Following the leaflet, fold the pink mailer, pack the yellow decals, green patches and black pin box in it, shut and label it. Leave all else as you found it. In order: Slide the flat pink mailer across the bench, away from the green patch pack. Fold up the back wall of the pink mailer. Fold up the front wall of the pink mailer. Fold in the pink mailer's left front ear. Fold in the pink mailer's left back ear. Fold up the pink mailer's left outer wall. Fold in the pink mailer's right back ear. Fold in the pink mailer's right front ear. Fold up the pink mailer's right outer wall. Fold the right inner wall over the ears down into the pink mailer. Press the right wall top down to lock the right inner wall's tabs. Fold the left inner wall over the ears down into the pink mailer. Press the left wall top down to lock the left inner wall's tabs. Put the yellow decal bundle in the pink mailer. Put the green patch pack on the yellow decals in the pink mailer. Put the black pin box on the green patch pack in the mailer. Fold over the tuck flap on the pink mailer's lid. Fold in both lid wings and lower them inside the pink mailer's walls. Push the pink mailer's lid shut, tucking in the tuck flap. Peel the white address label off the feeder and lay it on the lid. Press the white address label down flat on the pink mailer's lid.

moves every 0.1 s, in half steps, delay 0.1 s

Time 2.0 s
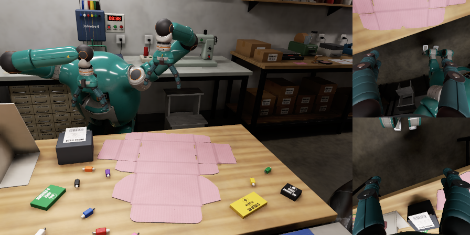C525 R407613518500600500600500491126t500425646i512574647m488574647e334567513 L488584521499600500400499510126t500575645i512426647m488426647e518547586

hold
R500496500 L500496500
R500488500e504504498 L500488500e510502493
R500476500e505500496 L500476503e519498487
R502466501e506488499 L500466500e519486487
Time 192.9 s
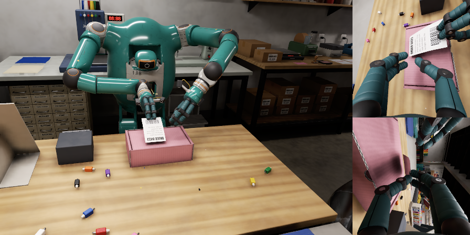C525 R481606476526524407507403477000t500493644i512505646m488505646e392584520 L501601463441571463478530593014t500516645i512485646m488485646e561538552

R502522499527500506500t500518490m500481490 L481510495
R502518499521500507500 L492506498
R500508500512500503500 L485518494
R500502500504500501500 L471538491
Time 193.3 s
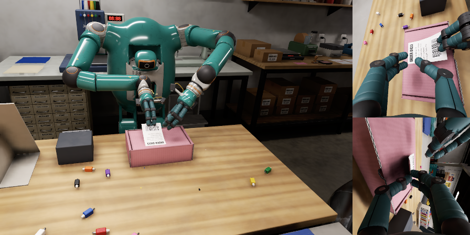C525 R481611476524544413512410458000t500493644i512504646m488505646e393581519 L496603462441571463477530593014t500516645i512485646m488485646e558539550

L469544491
R500500500 L479538493
L490528498
L498524500
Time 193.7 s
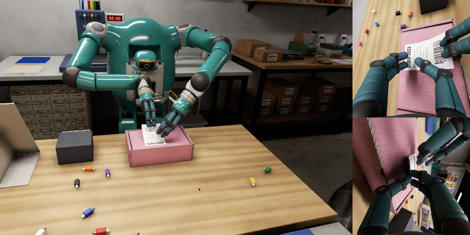C525 R481611476524545414512411456000t500493644i512504646m488505646e393581519 L490611460441571463478530593014t500516645i512485646m488485646e553545547

L498520500
L500520500
hold
L501508502500500500500t500502501
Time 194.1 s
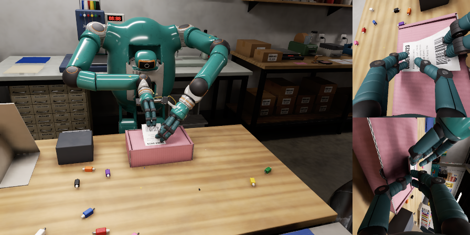C525 R481611476524545414512411457000t500493645i512504646m488505646e393581519 L490615460440571463477530593013t500515645i512485646m488485646e552549547

R500500500
Lt500504502
Rt500514493i500485492m500486493
Rt500505498i500495498m500495498 Lt500505502
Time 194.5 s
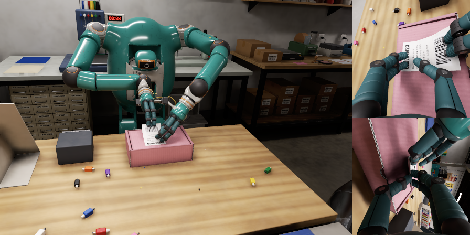C525 R481612476524545414512411456000t500493645i512504646m488505646e393581519 L490616460440571462477530593011t500513644i512485646m488485646e552549547

Rt500499500i500501500m500501500 Lt500506502
Rt500498500i500502500m500502500
Rt500497500i500503500m500503500 Lt500507503
Rt500496500i500504500m500504500 Lt500507503
